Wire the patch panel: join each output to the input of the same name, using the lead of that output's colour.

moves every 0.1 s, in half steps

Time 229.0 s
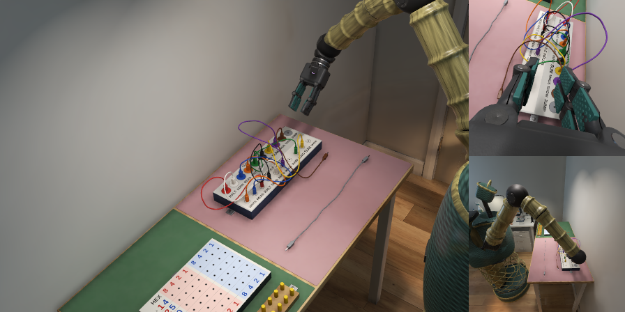C540 R537767623454569444422499563036e605648575

R538518441547492459500e470442374
R542542444550494460500e471456385
R545560447551494462500e441476378
R543570450549494463500e417496376
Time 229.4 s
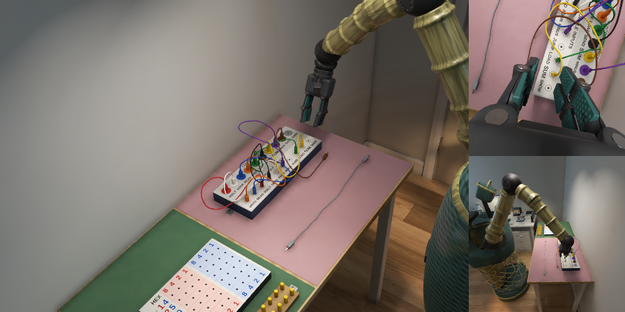C540 R546774612479594473419499559036e598638549

R533580457543494466500e408516393
R527582469535494472500
R521578483524496482500
R511566490513498489500
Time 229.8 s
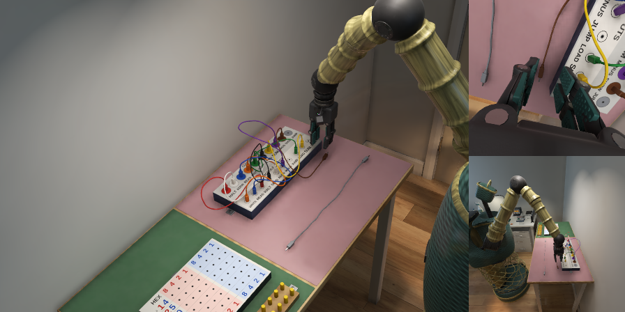C540 R552791606498600498417499556036e581643532

R505546496505500496500
R502528499
R499512498
hold
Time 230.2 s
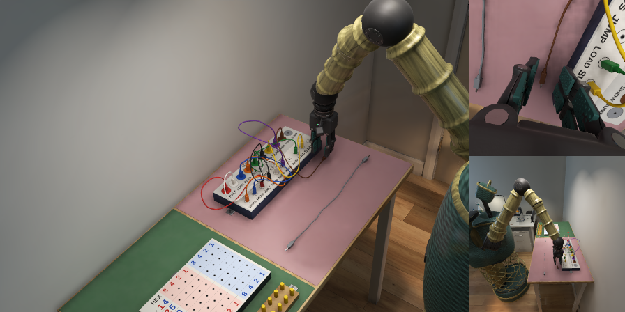C540 R553798605500600500417500556036e577646534

hold
hold
R504504498502494499484
R505506496502490499500
